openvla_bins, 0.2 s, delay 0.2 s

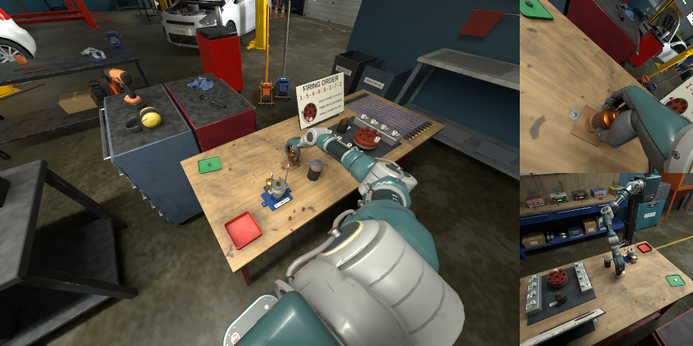R 166 -91 901, 1 62 79, -53 -66 53, 39, tips 15 20 124, 22 73 125, 3 76 126, -13 66 121, -28 69 110. Base. Head -38 50. Camera 1552, 0 -64 -77

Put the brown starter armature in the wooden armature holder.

128 128 128 128 128 128 165 128 118 128 127 139 128 128 137 127 128 140 128 128 139 128 128 128 128 128 128
